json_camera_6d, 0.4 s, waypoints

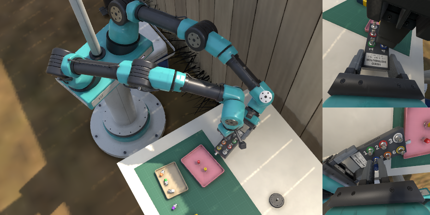R 288 112 1588, 8 47 88, -84 51 -19, 14. L 332 109 1629, -56 82 11, -74 -56 38, 60. Camera 1585, -10 -46 -88
{"right": {"position": [0.288, 0.112, 1.588], "rotation": [0.537, 0.724, -0.433, -0.840, 0.508, -0.191], "gripper": 0.014}, "left": {"position": [0.332, 0.109, 1.629], "rotation": [-0.376, -0.132, -0.917, -0.737, -0.557, 0.383], "gripper": 0.060}}

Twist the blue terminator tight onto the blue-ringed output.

{"right": {"position": [0.289, 0.112, 1.589], "rotation": [0.537, 0.724, -0.433, -0.839, 0.509, -0.192], "gripper": 0.023}, "left": {"position": [0.332, 0.109, 1.629], "rotation": [-0.374, -0.136, -0.917, -0.737, -0.557, 0.383], "gripper": 0.050}}
